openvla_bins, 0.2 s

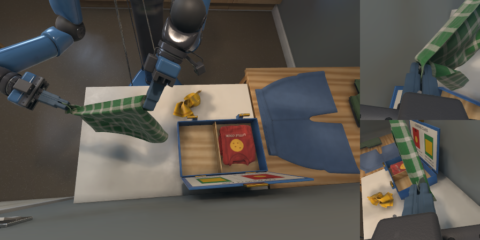R -353 -46 555, 89 39 22, -31 90 -32, 3. L -79 -42 471, -43 83 36, -19 -48 86, 6. Base. Camera 947, 7 -31 -95

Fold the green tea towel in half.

130 134 145 127 130 137 0 126 124 113 118 138 112 9 128 128 128
